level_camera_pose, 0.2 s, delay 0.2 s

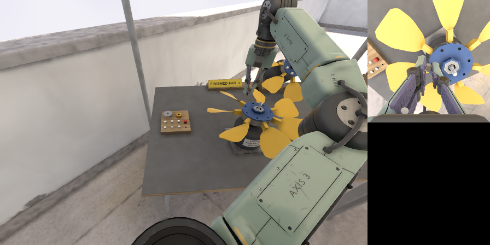R 261 302 520, -1 100 0, 88 1 -47, 10. Base. Camera 560, 0 69 73, 100 0 0
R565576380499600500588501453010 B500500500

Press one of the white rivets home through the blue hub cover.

R574584379499600500586500449000
